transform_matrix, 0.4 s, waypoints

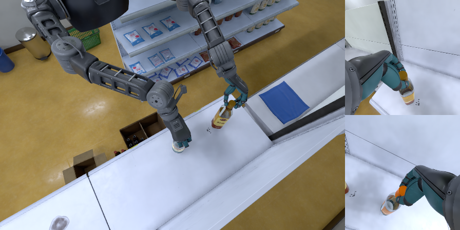R 802 -104 1439, 4 15 -99, 97 -23 1, 29, tips 16 24 124, 20 66 125, 4 68 125, -12 62 122. L 837 145 1454, 27 -34 -90, -80 -60 -1, 26, tips 16 -25 124, 21 -65 125, 4 -66 125, -12 -60 122. Base. Camera 917 -295 2114, -28 29 -91, 65 76 4
right matrix: 0.222 0.974 0.040 0.802 0.963 -0.226 0.149 -0.104 0.154 0.005 -0.988 1.439; gripper: 0.029; thumb: 0.016 0.024 0.124; index: 0.020 0.066 0.125; middle: 0.004 0.068 0.125; ring: -0.012 0.062 0.122
left matrix: 0.541 -0.797 0.267 0.837 -0.722 -0.603 -0.339 0.145 0.432 -0.009 -0.902 1.454; gripper: 0.026; thumb: 0.016 -0.025 0.124; index: 0.021 -0.065 0.125; middle: 0.004 -0.066 0.125; ring: -0.012 -0.060 0.122
base: 0.000 0.000 0.000

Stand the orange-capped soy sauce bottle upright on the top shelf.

right matrix: 0.226 0.973 0.039 0.801 0.962 -0.230 0.148 -0.104 0.153 0.004 -0.988 1.435; gripper: 0.044; thumb: 0.016 0.014 0.124; index: 0.021 0.077 0.125; middle: 0.004 0.078 0.125; ring: -0.012 0.075 0.122
left matrix: 0.544 -0.796 0.265 0.836 -0.717 -0.605 -0.345 0.146 0.435 -0.003 -0.901 1.450; gripper: 0.041; thumb: 0.016 -0.015 0.124; index: 0.022 -0.076 0.125; middle: 0.004 -0.076 0.125; ring: -0.012 -0.071 0.122
